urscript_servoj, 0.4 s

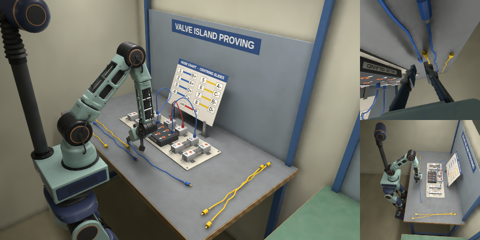R joints 2 41 -2 135 91 51 5, 379 195 56, 10 76 -64, -99 12 -1, 27. Torso joints 421. Base. Camera -257 -981 899, 56 67 -48, 77 -63 2
servoj([0.0271, 0.7229, -0.0298, 2.3499, 1.5914, 0.8872, 0.0831])
rq_move(206)
set_torso([0.421])
set_base([0.000, 0.000, 0.0000])

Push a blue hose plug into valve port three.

servoj([-0.0074, 0.8150, 0.0114, 2.3187, 1.6959, 0.8613, 0.0009])
set_base([0.000, 0.000, -0.0001])
